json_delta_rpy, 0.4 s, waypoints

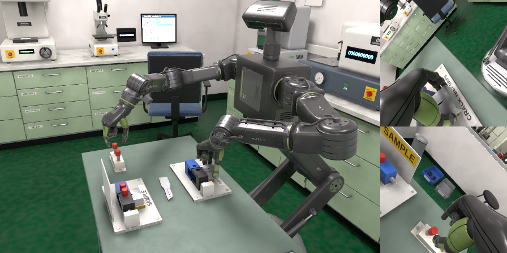R 635 13 106, 0 0 -100, 95 30 0, 21, tips 15 21 124, 15 72 125, 6 43 75, -10 40 66, -22 39 60. L 341 192 45, 9 0 -100, 4 100 0, 52, tips 15 -12 124, 24 -80 125, 7 -79 126, -10 -43 56, -22 -42 51. Base. Camera 729 1055 611, -31 -86 -40, -94 33 2

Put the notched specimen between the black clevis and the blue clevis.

{"right": {"position": {"x": 0.1, "y": -0.2, "z": -0.2}, "thumb": {"thumb_x": 0.3, "thumb_y": -0.3, "thumb_z": -0.2}, "index": {"index_x": -0.2, "index_y": 0.3, "index_z": -0.2}, "middle": {"middle_x": -0.1, "middle_y": 0.0, "middle_z": 0.1}, "ring": {"ring_x": 0.0, "ring_y": 0.0, "ring_z": 0.1}, "little": {"little_x": 0.2, "little_y": 0.0, "little_z": 0.1}}, "left": {"position": {"x": 21.0, "y": 1.8, "z": 1.6}, "rotation": {"roll": 0.1, "pitch": -0.2, "yaw": 0.0}, "grip": 0.39, "thumb": {"thumb_x": 2.1, "thumb_y": -37.0, "thumb_z": -9.9}, "index": {"index_x": -1.8, "index_y": 19.9, "index_z": -3.1}, "middle": {"middle_x": -1.4, "middle_y": 18.7, "middle_z": -6.0}, "ring": {"ring_x": -0.1, "ring_y": 0.6, "ring_z": 0.1}, "little": {"little_x": 0.7, "little_y": 0.8, "little_z": 0.9}}}
